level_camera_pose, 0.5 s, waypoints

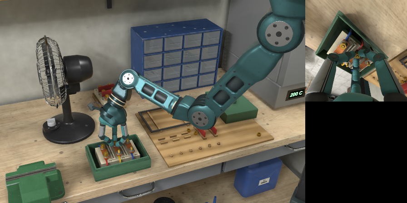R -122 758 946, -1 100 0, 84 1 54, 10, tips 0 -11 151, 13 8 153, -13 7 152. Base. Camera 833, 1 53 85, 100 -2 0
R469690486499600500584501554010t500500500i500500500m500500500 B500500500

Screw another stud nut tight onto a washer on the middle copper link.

R470690487500600500584500554026t500489500i507504499m493505500
